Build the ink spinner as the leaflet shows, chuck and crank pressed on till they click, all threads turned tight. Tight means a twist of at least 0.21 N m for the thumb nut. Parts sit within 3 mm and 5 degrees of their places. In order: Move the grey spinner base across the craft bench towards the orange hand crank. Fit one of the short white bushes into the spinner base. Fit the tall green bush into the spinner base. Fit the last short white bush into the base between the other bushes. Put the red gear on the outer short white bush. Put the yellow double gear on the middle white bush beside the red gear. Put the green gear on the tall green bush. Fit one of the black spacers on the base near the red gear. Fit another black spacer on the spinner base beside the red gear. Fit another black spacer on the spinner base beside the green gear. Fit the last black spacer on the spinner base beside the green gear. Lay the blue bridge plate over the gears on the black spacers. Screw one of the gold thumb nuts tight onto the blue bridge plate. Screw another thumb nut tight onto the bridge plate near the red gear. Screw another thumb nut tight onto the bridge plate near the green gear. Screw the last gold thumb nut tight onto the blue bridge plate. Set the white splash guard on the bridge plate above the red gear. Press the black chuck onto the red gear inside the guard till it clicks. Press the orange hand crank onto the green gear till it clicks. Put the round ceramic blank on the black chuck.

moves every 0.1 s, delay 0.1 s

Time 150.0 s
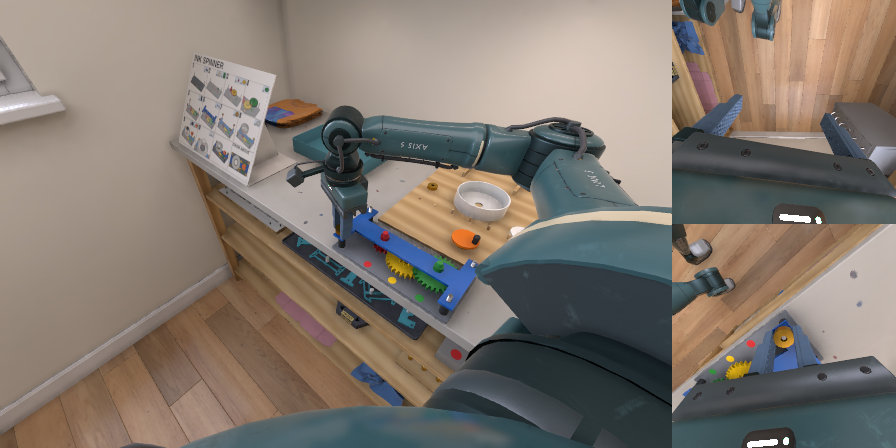C542 R504603355500600499470501595025e576550336 L408581241500600500419500441110e379534172 E464542

R500500500500557500500
R500500500500557500500e501497500
R500500500500557500500
R500500500500558500500
R500500500500558500500
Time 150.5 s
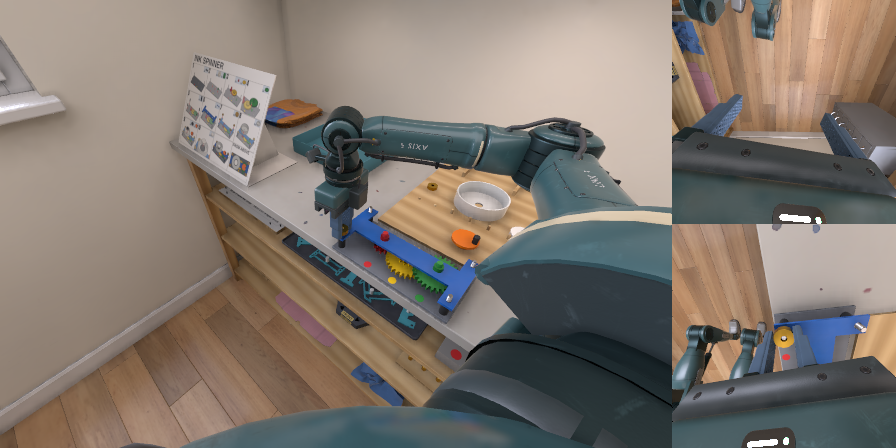C542 R504603355500600499573501568025e576550336 L408581241500600500419500441110e379534172 E464542

R500500500500557500500
R500500500500557500500
R500500500500557500500
R500500500500557500500
R500500500500557500500
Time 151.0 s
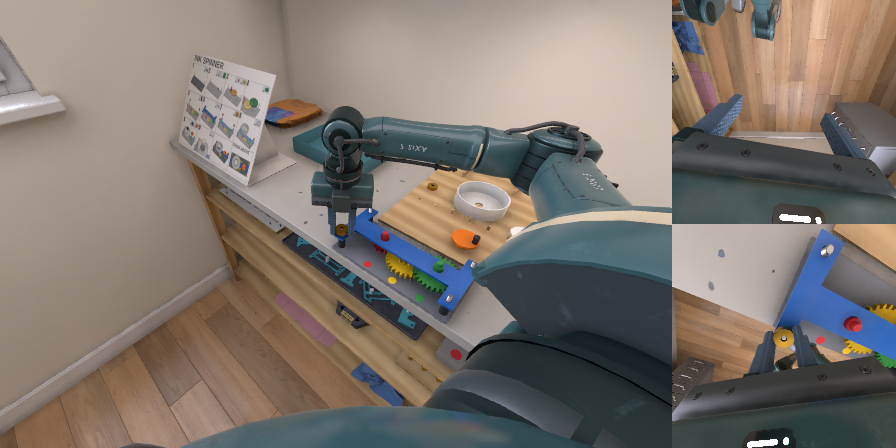C542 R504603355500600499598500482025e576551336 L408581241500600500419500441110e379534172 E464542

R500500500500558500500e501498500
R500500500500557500500
R500500500500557500500
R500500500500554500500
R500500500500535500500
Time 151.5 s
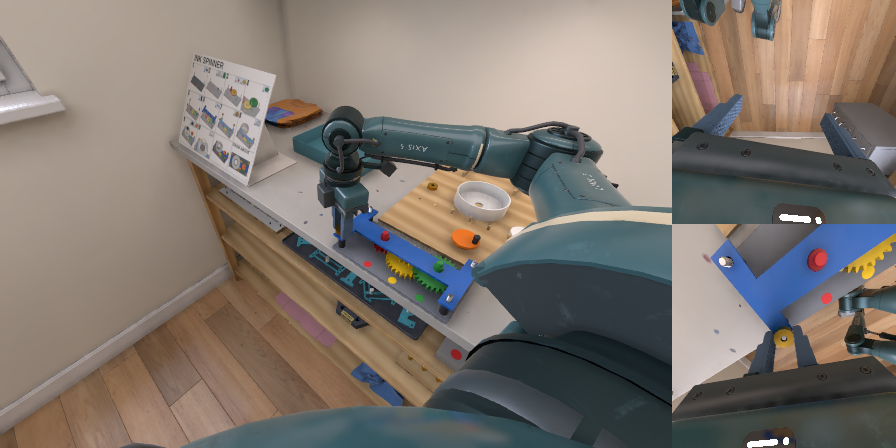C542 R504603355500600499535499406025e576551336 L408581241500600500419500441110e379534172 E464542

hold
R500500500500502500500
hold
R500500500500500500510
hold
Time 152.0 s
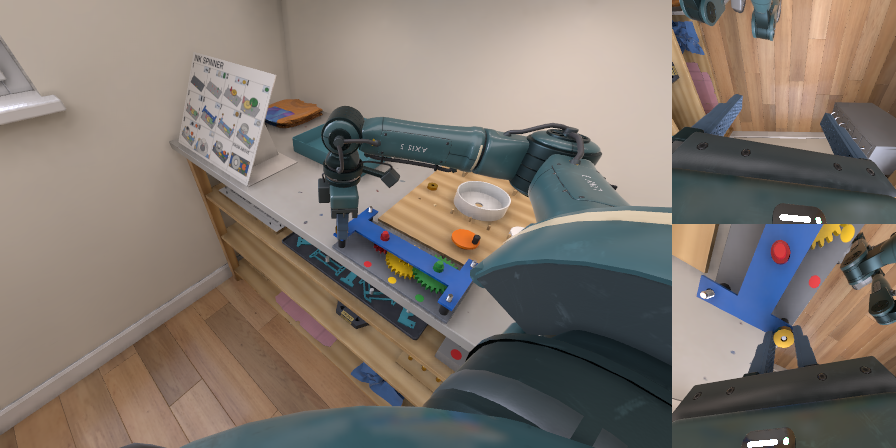C542 R504603355500600499505499400026e576552336 L408580241500600500419500441110e379534172 E464542

hold
hold
R500500500500496500500
R500500500500478500500
R500500500500459500500
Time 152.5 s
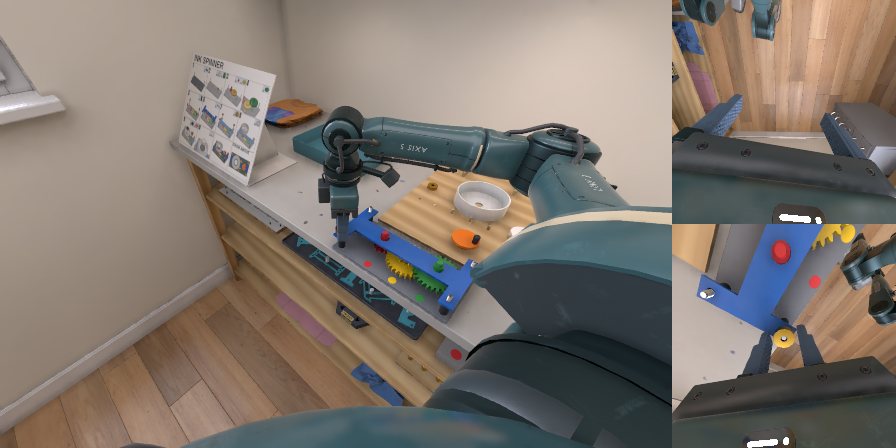C542 R504603355500600499507499400035e576552336 L408580241500600500419500441110e379534172 E464542

R500500500500448500500
R500500500500446500500
R500500500500446500500
R500500500500446500500e499495501
R500500500500446500500
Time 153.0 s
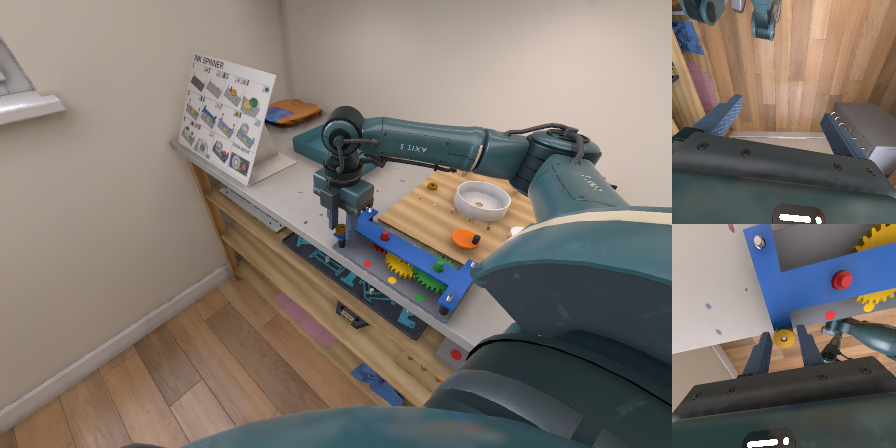C542 R504603355500600499581500441035e576552336 L408580241500600500419500441110e379534172 E464542

R500500500500446500500
R500500500500445500500
R500500500500445500500
R500500500500446500500
R500500500500445500500
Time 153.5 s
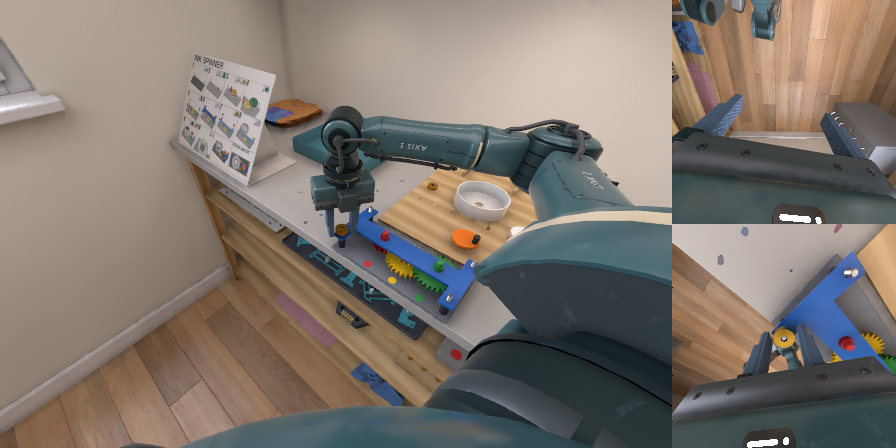C542 R504603355500600499594500534035e576550336 L408580241500600500419500441110e379534172 E464542

R500500500500445500500
R500500500500446500500
R500500500500446500500
R500500500500446500500e501496500
R500500500500446500500
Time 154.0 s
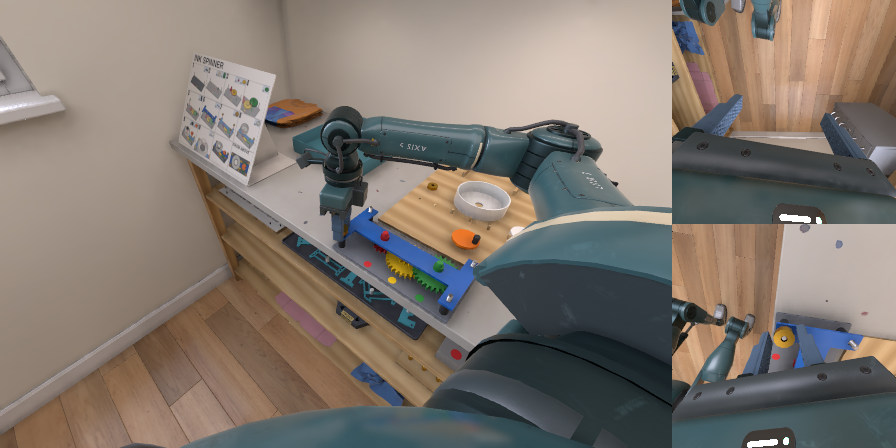C542 R504603355500600500524500597035e576551336 L408580241500600500419500441110e379534172 E464542

R500500500500445500500
R500500500499445500500
R500500500499446500500
R500500500500446500500
R500500500500445500500
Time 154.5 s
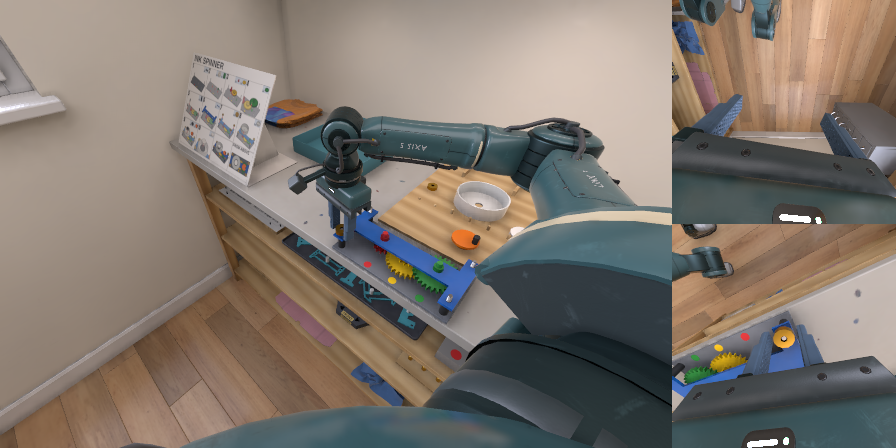C542 R502605357500600499426501567035e574551338 L405582243500600500419500441110e376535175 E464542

R500500500500445500500
R500500500500446500500
R500500500500446500500e501497500
R501500501500446500500
R501500500500446500500
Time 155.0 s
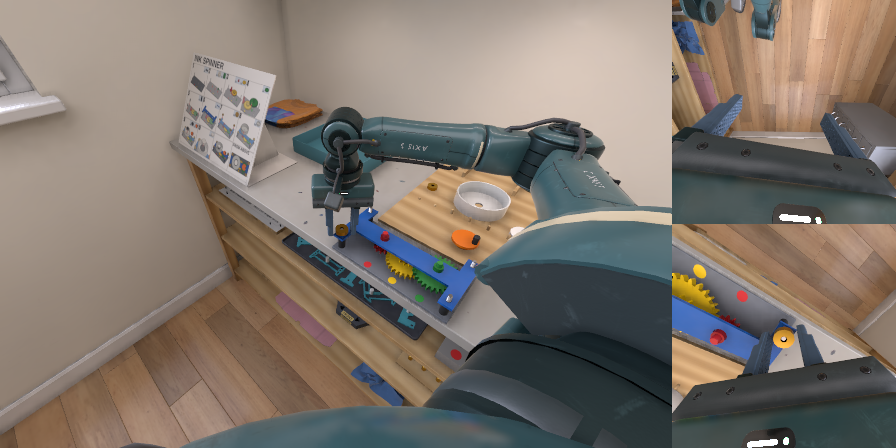C542 R502605357500600500401500485035e574551338 L405582243500600500419500441110e376535175 E464542

R500500500500449500500
R499500500500467500500
hold
R500500500
R501500500500500499478
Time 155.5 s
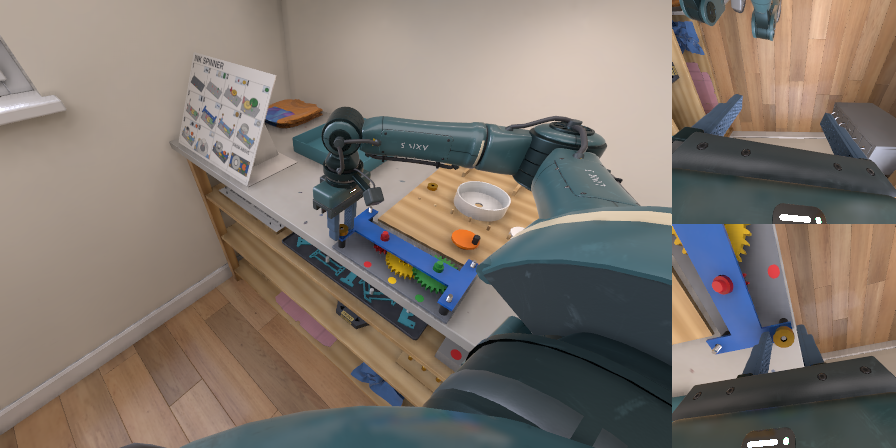C542 R502605357500600500433499426035e574551338 L405582243500600500419500441110e376535175 E464542

hold
R500500500500500500500
hold
R500500500500504500500
R500500500500522500500
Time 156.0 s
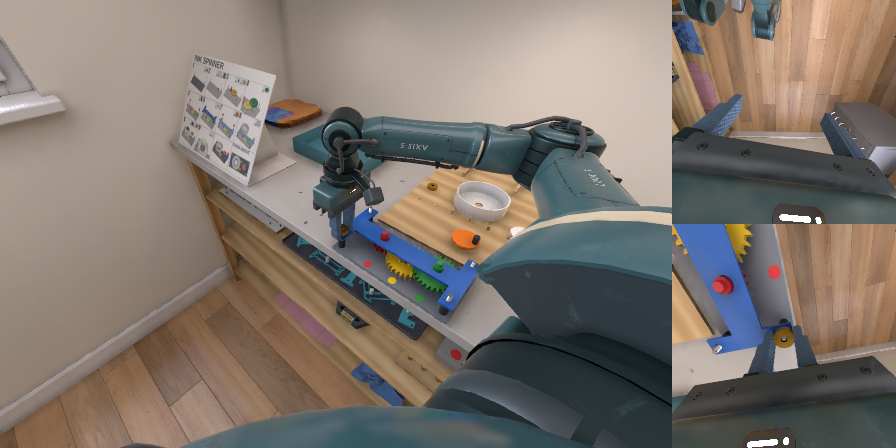C542 R502605357500600500433500426025e574551338 L405582243500600500419500441110e376535175 E464542

R500500500500542500500
R500500500500552500500e501498500
R500500500500554500500
R500500500500555500500
R500500500500555500500
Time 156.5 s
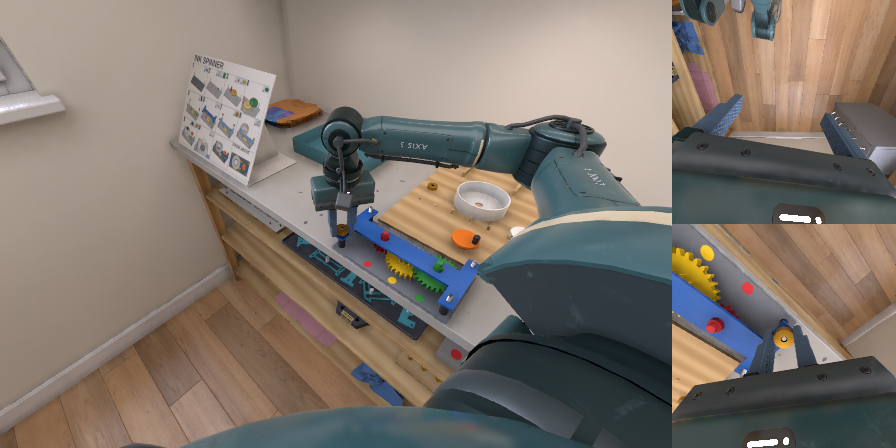C542 R504603355500600499400500495025e576549336 L408581241500600500419500441110e379534172 E464542

R500500500500555500500
R500500500500554500500
R500500500501554500500
R500500500501555500500e501497500
R500500500500555500500
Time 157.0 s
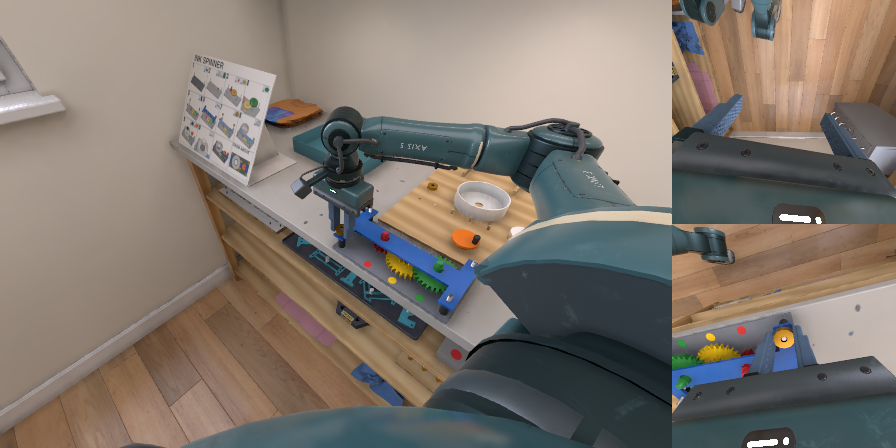C542 R504603355500600499433501574025e576550336 L408581241500600500419500441110e379534172 E464542

R500500500500554500500
R500500500500554500500
R500500500500555500500
R501500500500555500500
R500500500500555500500
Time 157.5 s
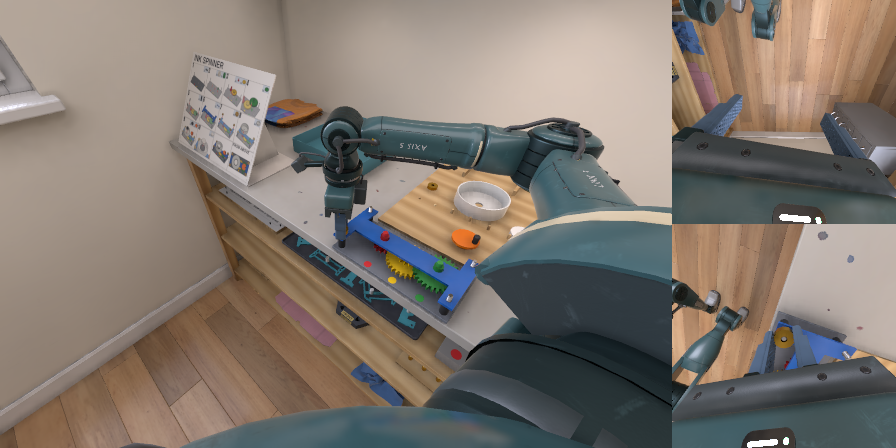C542 R504603355500600499525501597025e576550336 L408580241500600500419500441110e379534172 E464542

R500500500501554500500
R500500500501554500500
R500500500500555500500e501497500
R500500500500555500500
R500500500500554500500
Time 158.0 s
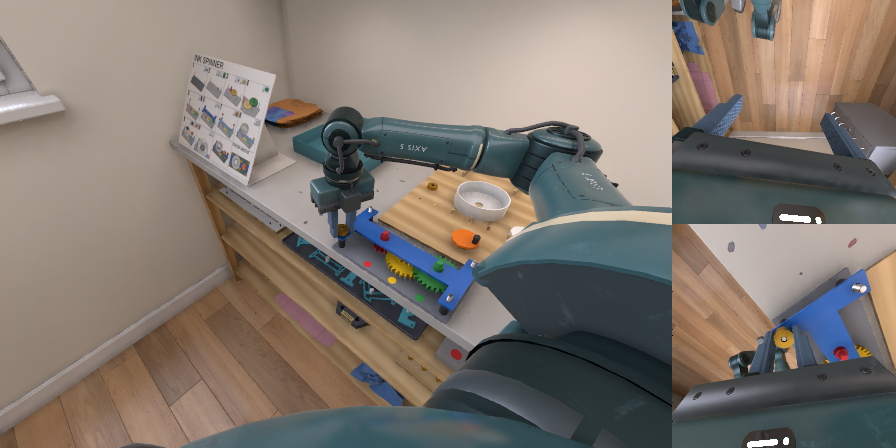C542 R504603355500600499594500533025e576550336 L408580241500600500419500441110e379534172 E464542

R500500500500554500500
R500500500500555500500
R500500500500555500500
R500500500500554500500
R500500500500554500500
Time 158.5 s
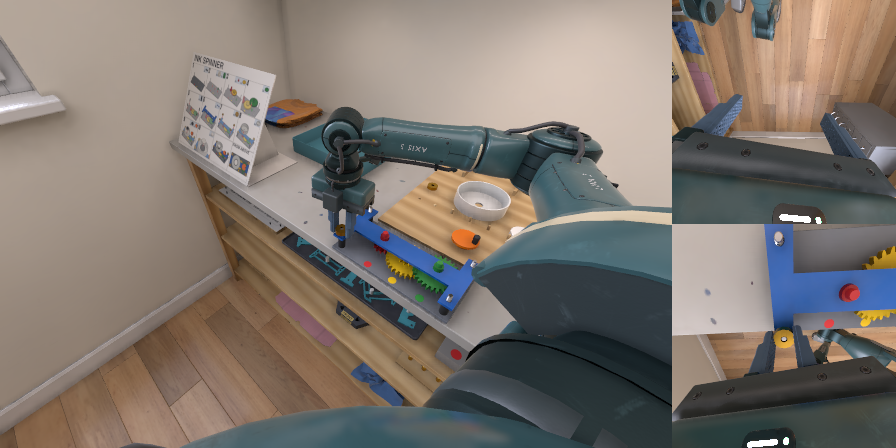C542 R504603355500600499574500432025e576551336 L408581241500600500419500441110e379534172 E464542

R500500500500555500500
R500500500500551500500
R500500500500533500500
hold
hold
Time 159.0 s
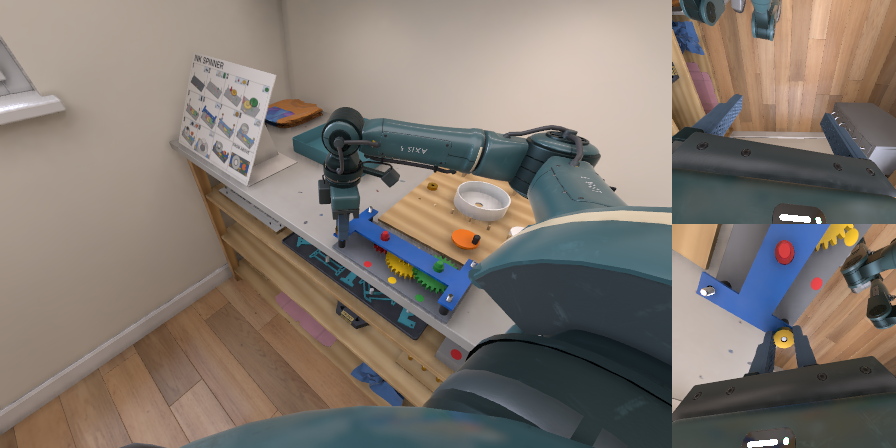C542 R504603355500600499506499400025e576552336 L408581241500600500419500441110e379534172 E464542

R500500500500500500500
hold
R500500500500500500510
hold
hold
hold
